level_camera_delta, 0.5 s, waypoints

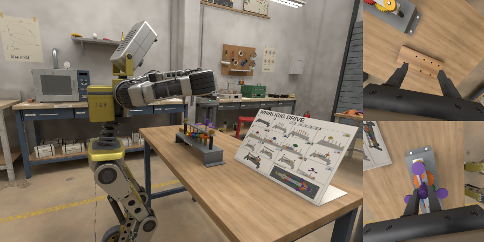R 135 202 938, 1 100 0, -91 1 -42, 20. L 49 163 1326, 0 100 0, -67 0 74, 70. Base. Camera 407, 1 22 98, 100 -2 0

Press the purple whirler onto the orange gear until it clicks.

R500501500500500500512 L500500500 B500500500
